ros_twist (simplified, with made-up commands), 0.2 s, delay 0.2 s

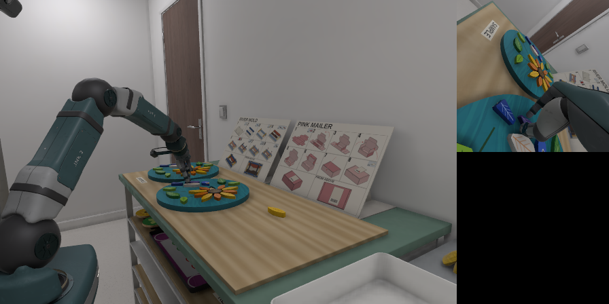R 428 561 52, 22 -5 -97, 29 96 2, 9, tips 16 26 125, 16 56 127, 6 44 67. Base. Camera 313 -607 362, 23 96 -17, 97 -24 -3

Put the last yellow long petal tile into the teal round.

twist: {linear: {x: -0.003, y: 0.001, z: 0.027}, angular: {x: 0.00, y: 0.00, z: 0.00}}
gripper: {position: 0.010}
thumb: {thumb_x: 0.000, thumb_y: 0.021, thumb_z: -0.002}
index: {index_x: 0.003, index_y: -0.007, index_z: -0.001}
middle: {middle_x: 0.000, middle_y: -0.001, middle_z: 0.001}
cmd_vel: {linear: {x: 0.000, y: 0.000}, angular: {z: 0.00}}
